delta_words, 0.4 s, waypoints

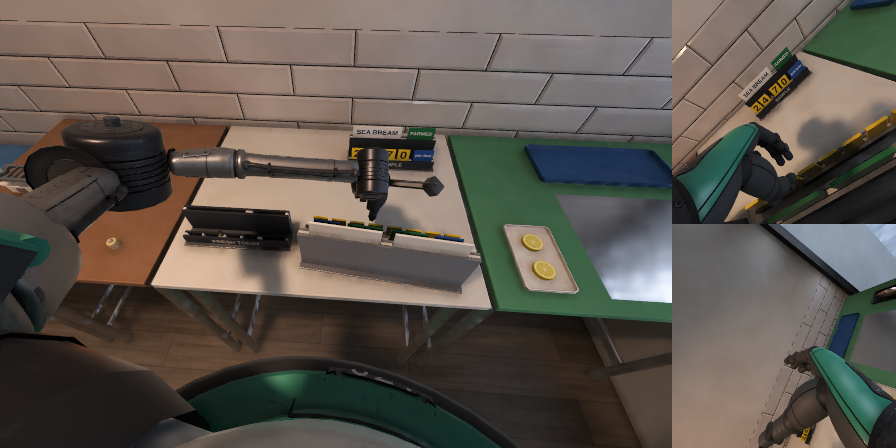R 437 7 155, -56 -6 83, 81 20 55, 96, tips 15 -12 123, 21 106 124, 4 106 125, -13 107 122, -28 104 102. L 86 493 408, -2 100 -5, -18 -5 -98, 17, tips 15 -31 124, 23 -63 126, 6 -63 125, -10 -40 66, -21 -39 59. Base. Head 15 53. Camera 612, 0 80 60, 100 0 0

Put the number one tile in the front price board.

R right 0 tipaway 0 L down 16 near 1 tipaway 0 close 1t500500500i500500500m500500500r500500500l500500499 B500500500 E497496
